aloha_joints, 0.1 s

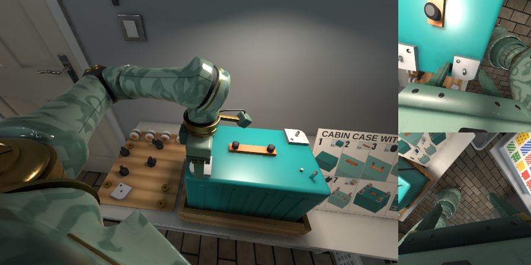R joints 117 -23 67 96 -2 159 28, 415 -390 500, 0 0 -100, 0 -100 0, 110. L joints 84 51 -68 139 140 -131 -105, 332 191 283, 0 0 -100, -86 -51 0, 68. Torso joints 305. Base. Head 38 45. Camera 143 50 623, 56 43 -71, 61 -79 0
[1.467, 0.892, -1.183, 2.430, 2.443, -2.285, -1.835, 0.62, 2.042, -0.400, 1.172, 1.672, -0.038, 2.777, 0.496, 1.00, 0.305, 0.000, 0.000, 0.000, 0.662, 0.786]

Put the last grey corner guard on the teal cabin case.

[1.549, 0.948, -1.178, 2.433, 2.530, -2.280, -1.801, 0.62, 2.042, -0.402, 1.171, 1.674, -0.038, 2.777, 0.496, 1.00, 0.305, 0.000, 0.000, 0.000, 0.662, 0.786]
